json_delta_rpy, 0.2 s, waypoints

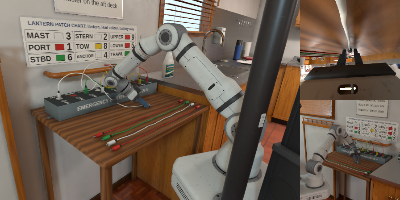R 550 171 15, -9 -77 -64, 99 -12 0, 22. Base. Camera -376 521 392, 87 -35 -33, -35 -93 6

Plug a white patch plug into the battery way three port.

{"arm": {"position": {"x": 0.4, "y": 0.4, "z": -1.2}, "rotation": {"roll": 0.1, "pitch": 0.0, "yaw": 0.0}, "grip": 0.06}, "base": {"forward": 0.2, "left": 0.0, "turn_left": 0.0}}
